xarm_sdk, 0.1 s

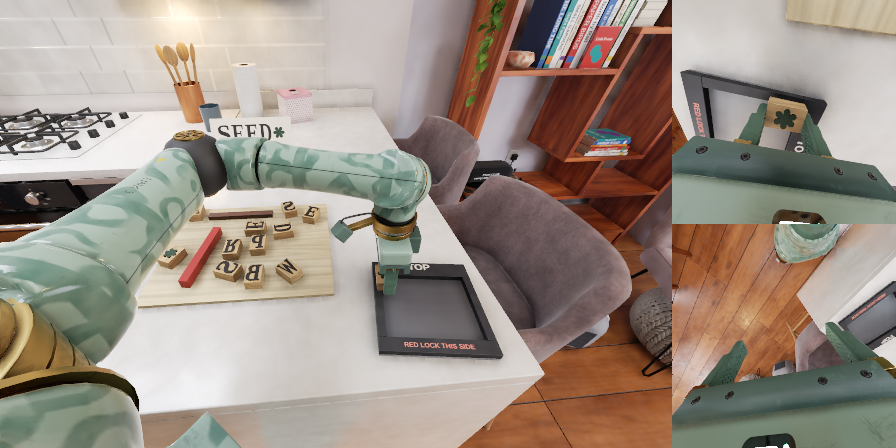R 341 -231 254, 0 0 -100, 0 100 0, 110. L 480 148 36, 3 -5 -100, 85 52 0, 45. Base. Head 34 39. Camera 154 47 433, 64 43 -63, 56 -83 0
right.set_servo_cartesian([341.5, -230.9, 254.1, 180.0, -0.1, -180.0])
right.set_gripper_position(850)
left.set_servo_cartesian([480.0, 148.1, 35.8, 179.9, 3.2, 121.3])
left.set_gripper_position(346)
base.move(0.0, 0.0, 0.0)
head.move(33.8, 39.3)

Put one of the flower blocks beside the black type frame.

right.set_servo_cartesian([341.4, -230.9, 254.1, 180.0, 0.0, -180.0])
left.set_servo_cartesian([480.0, 148.9, 36.3, 180.0, 3.2, 121.4])
left.set_gripper_position(461)
